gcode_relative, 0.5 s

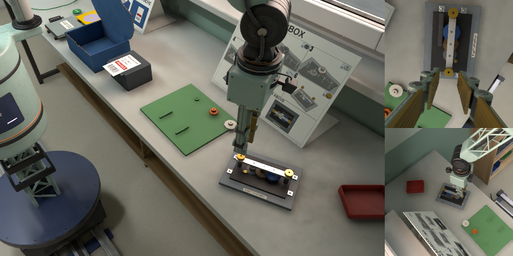R 707 460 129, 0 0 -100, 36 -93 0, 37. Camera 1051 0 757, -53 44 -72, 64 77 0

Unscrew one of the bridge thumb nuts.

G91 G1 X-1.7 Y-0.6 Z-31.7 A0.0 B0.1 C-15.3 S36.6
